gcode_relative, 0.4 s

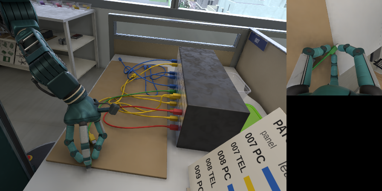R 113 -377 29, -19 -55 -81, -95 -10 29, 25, tips 0 -20 152, 17 10 152, -18 11 152. Base. Camera 35 -687 442, 52 64 -57, 81 -59 7

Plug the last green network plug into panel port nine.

G91 G1 X-0.6 Y-0.4 Z-4.9 A0.0 B0.0 C0.0 S15.8
M100 (thumb) 0.0 5.0 0.0
M100 (index) -4.2 -2.9 0.0
M100 (middle) 2.9 -1.3 0.7
